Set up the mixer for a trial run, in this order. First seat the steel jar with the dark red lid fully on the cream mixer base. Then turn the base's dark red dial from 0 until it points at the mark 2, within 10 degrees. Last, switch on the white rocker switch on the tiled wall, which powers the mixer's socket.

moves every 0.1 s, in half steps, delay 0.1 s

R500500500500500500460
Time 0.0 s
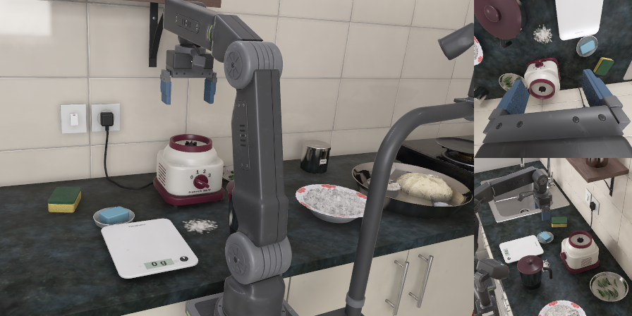C519 R476556510500600500411500455094

R517510505500502500460
R546526515498502499460
R572542526492508498460
R589558533486518496465
R596570535482524497500
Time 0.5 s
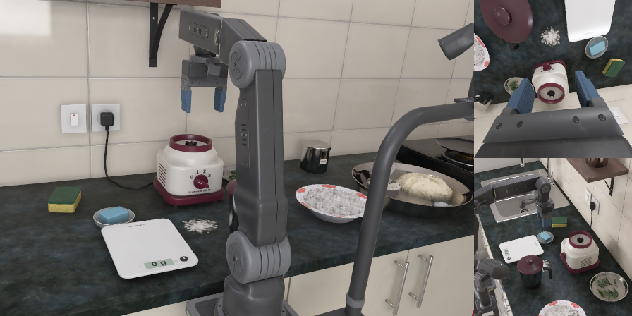C519 R487563514501600496408499460066

R594576534478530496500
R589582531477532494500
R583588529475534493500
R575594523473536493500
R564598515472536495500
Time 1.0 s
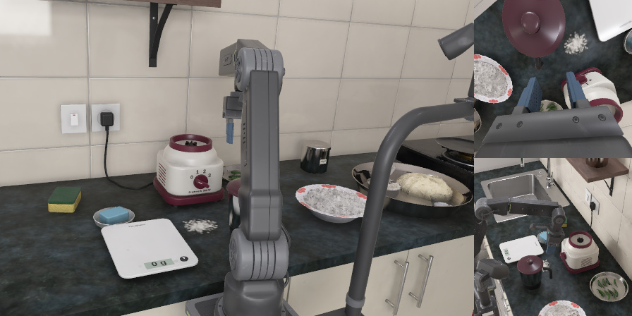C519 R512585522500597475401497488045

R546590504481528495500
R526574495490514497500
R510546492496504499500
hold
R501502498
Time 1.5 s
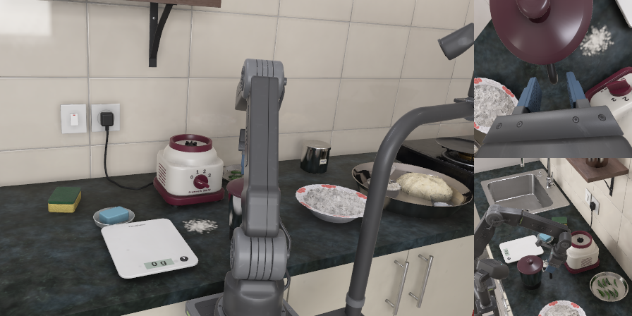C519 R520604522498593462400500505045

hold
R500500500
R499512496
R499530489
R498544483
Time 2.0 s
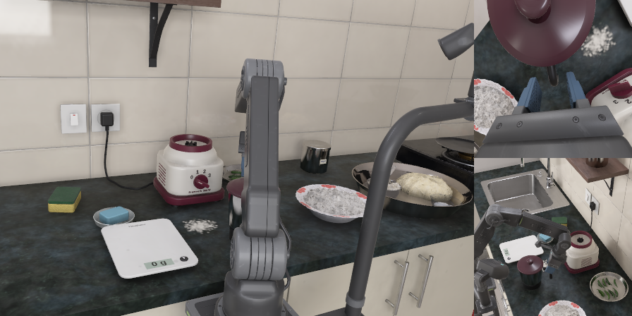C519 R520606522498593463400500505045

R498552479500500500489
R498548479
R498540483
R499524489
R499510496
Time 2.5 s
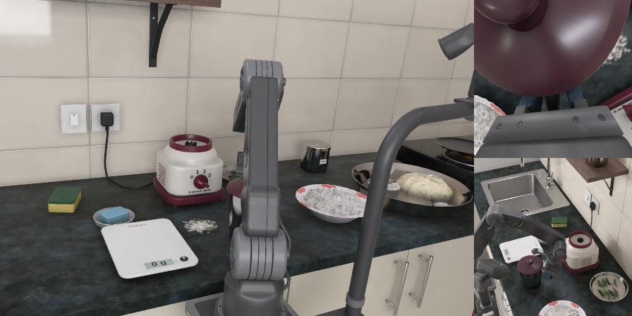C519 R520618517498593462400500505036

hold
R500500500500500500466
hold
hold
hold
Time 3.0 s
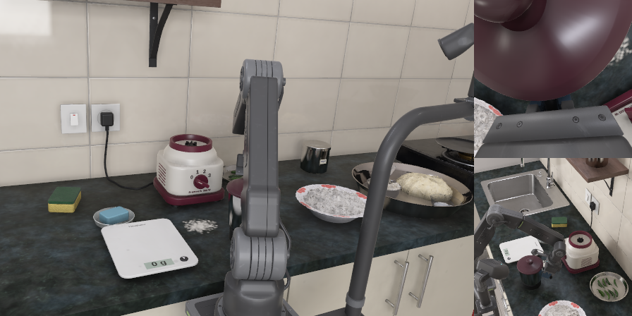C519 R520619516498593463400500505015

hold
hold
R496464505
R491428512500496500500
R471402523500480500500
R451394534498462499500
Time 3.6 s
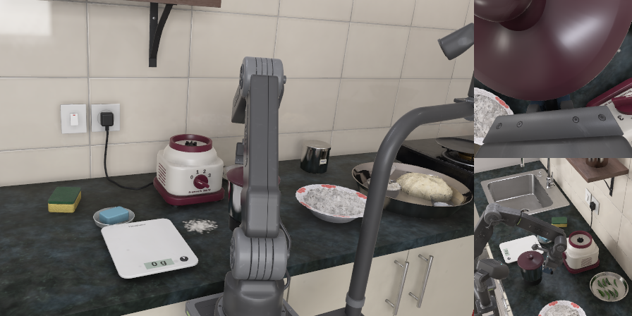C519 R518609518499593463400500502015

R433402540498446499500
R423420537498436499500
R421434532500430500500
R421442530499428502500
R424448527498428501500
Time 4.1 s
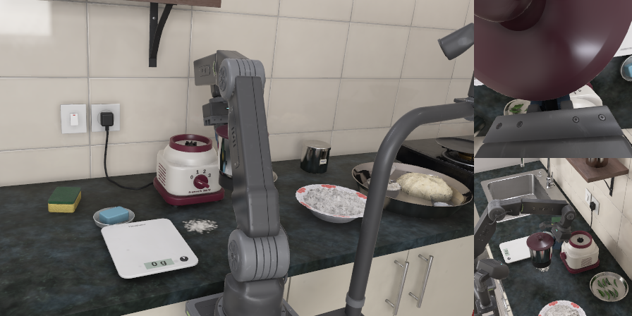C519 R499586528519593469414500448015

R427454524498428499500
R430458520500428500500
R433462519500430500500
R439468517499430498500
R446474514499428498500
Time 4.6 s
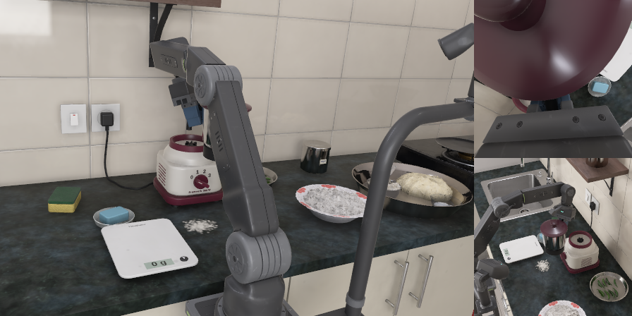C519 R480575534534593488466500406015

R453478514500428500500
R459482512500428500500
R466486509501428498500
R473490509501428498500
R477496515501430498500
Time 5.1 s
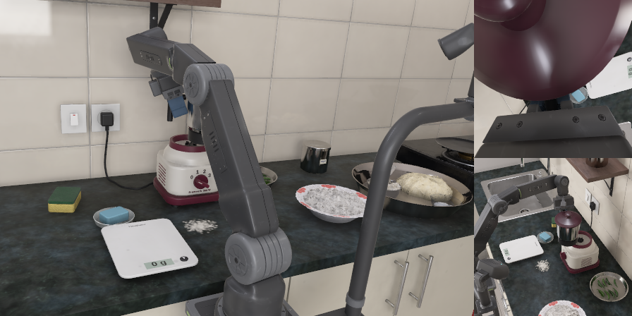C519 R468571537534593513533500406015

R482502520501434498500
R480512528501450498500
R479516532501468498500
R486512521501484498500
R496502507
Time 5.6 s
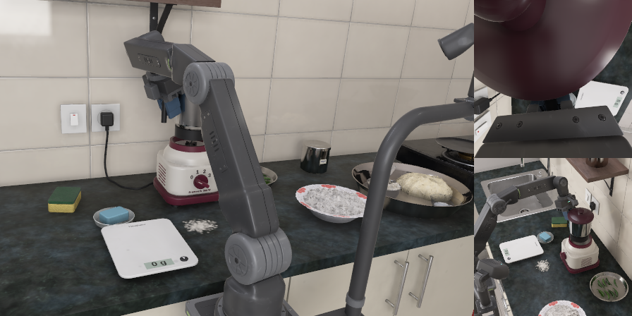C519 R463573544525593526572500431015

hold
hold
R500508500503500497500
R500518500
R500524500
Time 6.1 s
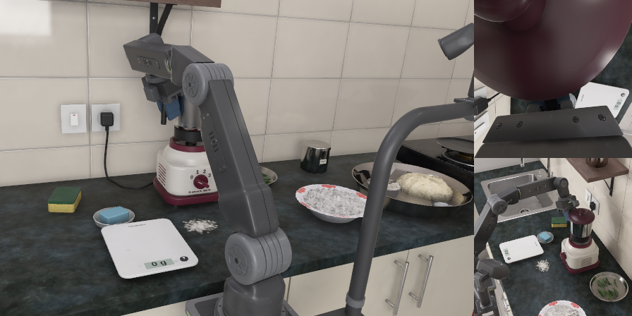C519 R463575544526593527573500432015

R500524500
R500522500
R500516500
hold
hold
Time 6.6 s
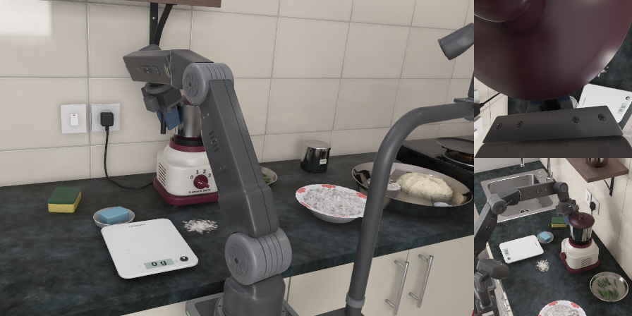C519 R463581544526593527573500431015

hold
R500502500500500500521
hold
hold
hold
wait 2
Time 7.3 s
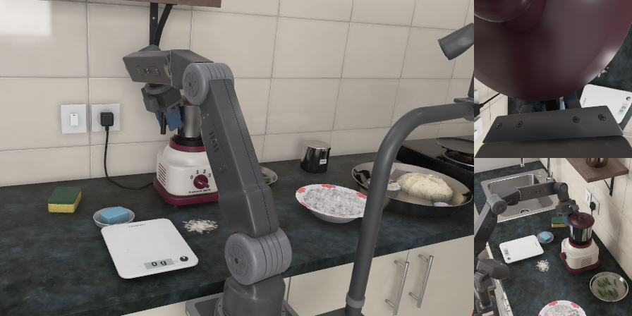C519 R463581544526593527573500431033

R487500486
R465500461
R448502434
R446506410
R466514397502508499500
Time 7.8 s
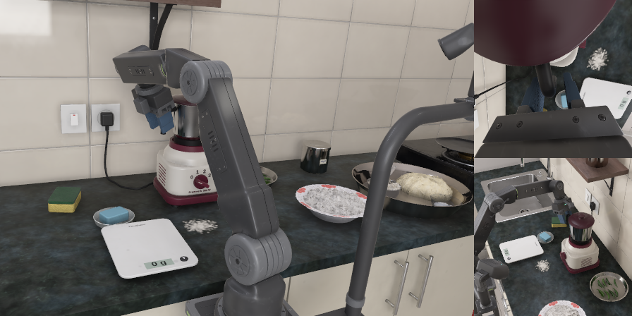C519 R456581536526593527573500431036

R498526394507518498500
R523534409516532494500
R538532438527548491500
R542530462536556489500
R544528475542558491500
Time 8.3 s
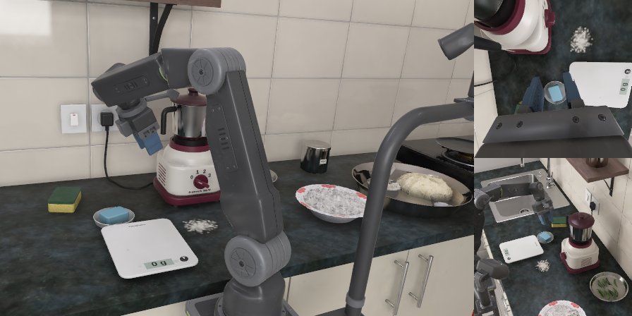C519 R457588512537587532555507417036

R544528483547554494500
R546530490552550498500
R551534497556546501500
R553538504559540504500
R553540512561534511500
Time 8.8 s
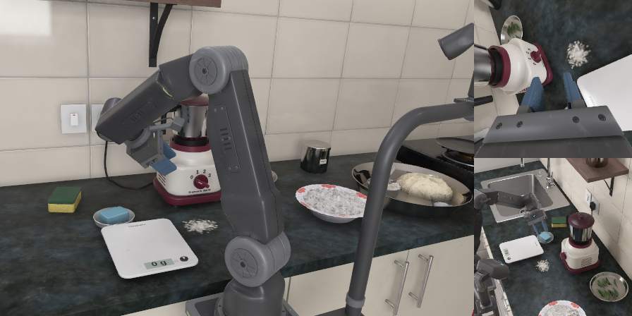C519 R469596508558568544513546412036

R553542519564530517500
R553544527562524523500
R549544534559516528500
R546546544555512536500
R543546553549508542500
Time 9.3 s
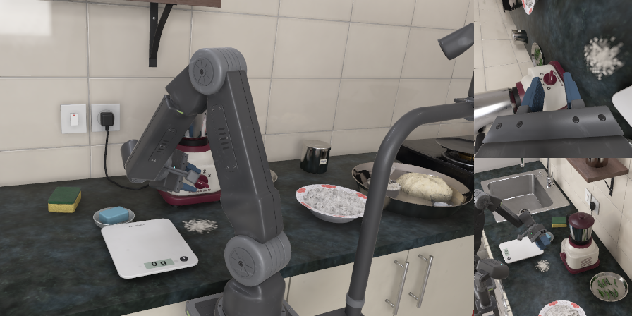C519 R483608514562548562483585450036

R535542555537506539500
R523534554523504529500
R512520541512500518500
R505508520
R501500504501500502500
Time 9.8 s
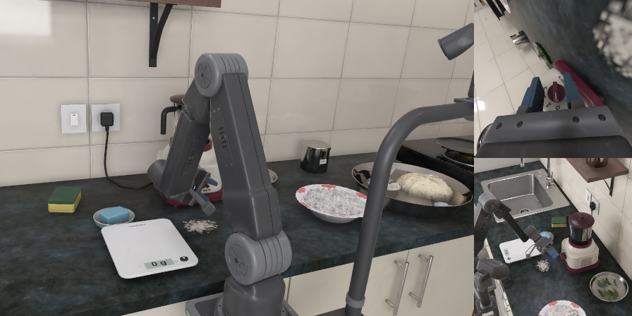C519 R491618528552545573456587477036

hold
hold
hold
R501504513
R501508527500500500490
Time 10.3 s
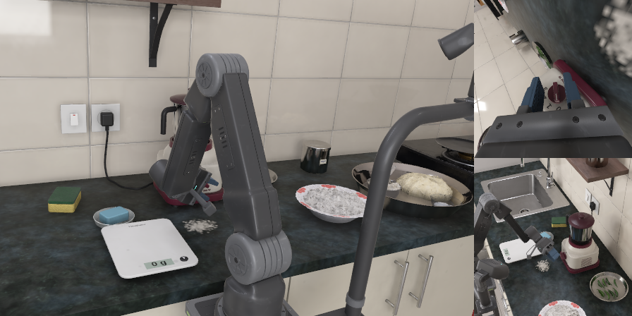C519 R491618528551545573455587478036

R500508531
R499506525
R500504515
R501502504
hold
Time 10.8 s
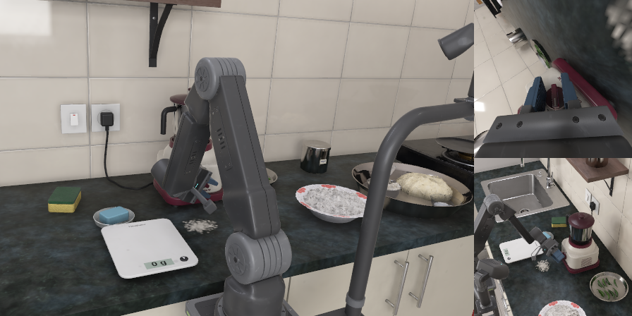C519 R491619534551545573455587478026

R500500500500500500474
R500500500
hold
hold
hold
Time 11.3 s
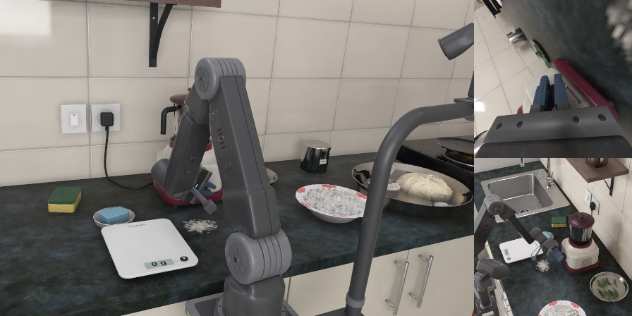C519 R491619534551545573455587478009

hold
R498502499492500512500
R498504499486500529500
R497504497481500540500
R495506496477500548500
R495506496474500551500
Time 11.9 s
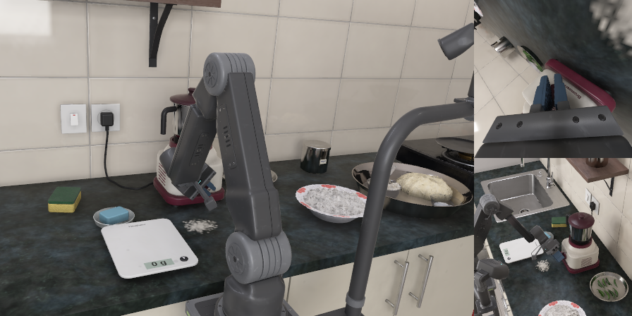C519 R491620534539564567437571469009

R495506496474500549500
R495504496478500544500
R495504496481500538500
R497502497485500533500
R497502497486500529500
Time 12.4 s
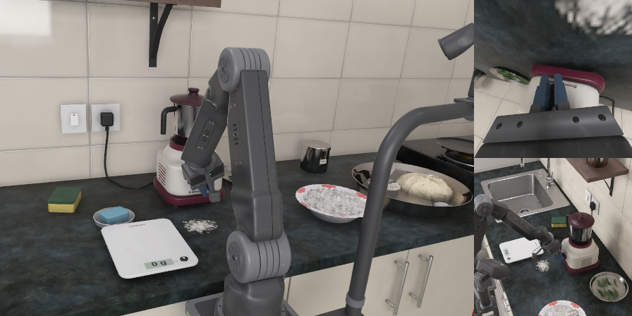C519 R489621533507586550415532458009

R499502498488500528500
R499502498489500526500
R499502498487500525500
R497502497486500527500
R497502495482500535500
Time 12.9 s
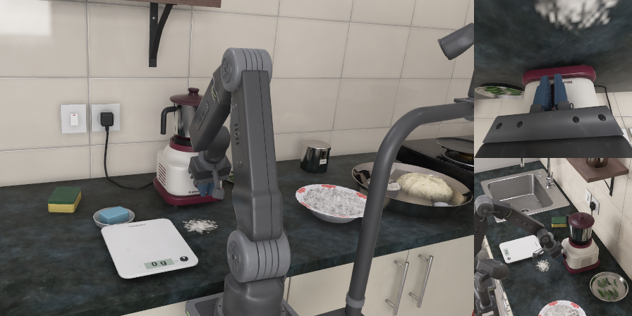C519 R488622533484590540411504455009

R495502495478500542500
R495500495479500540500
R495500495483500533500
R497500497488500520500
R499500498494500509500
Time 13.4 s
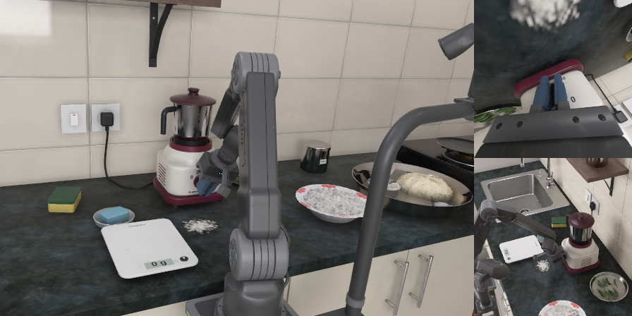C519 R487621532455585526415468458009

hold
hold
R501500498498500499523
hold
hold
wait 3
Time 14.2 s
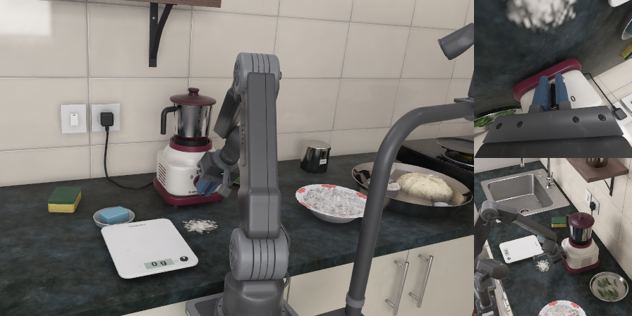C519 R487621532453585524416465458016

hold
hold
R502500494
R511494476
R510488457501498498500
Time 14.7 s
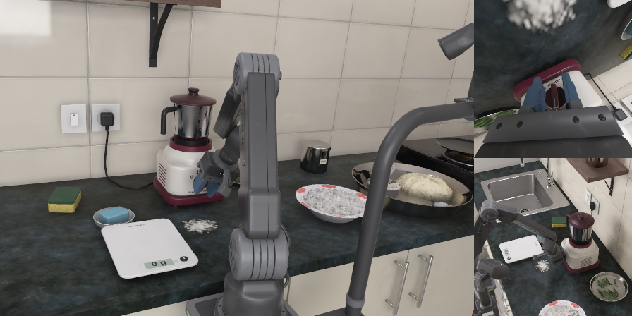C519 R487621531453585524416465458032

R472480443502490494500
R428476439501482488468
R397472451504476485500
R385472473509472484500
R380468492514472487500
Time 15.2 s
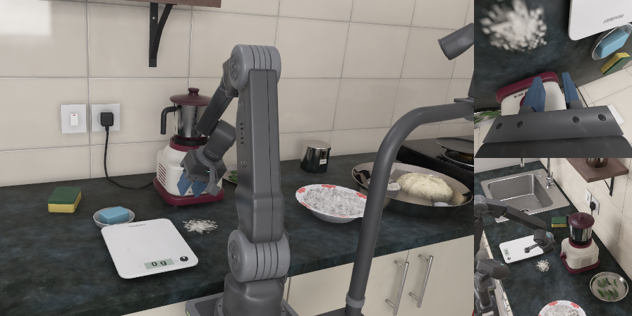C519 R475616518457588521419473448028

R380466507517476490500
R380466515518482495500
R380466521519484497500
R382464530520488501500
R382464538521490506500
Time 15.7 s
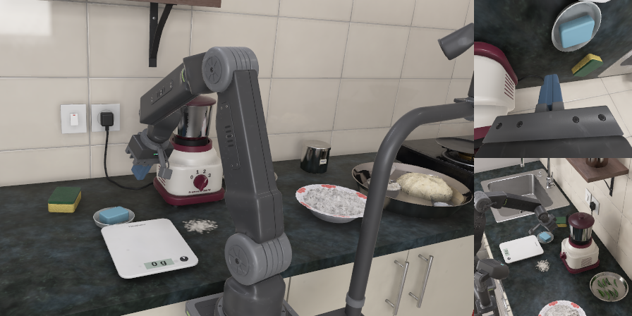C519 R442607520461588526430490429000

R385466547522494510500
R389468559522496512500
R396470571522500517500
R405474584522502518500
R418480596523504521500
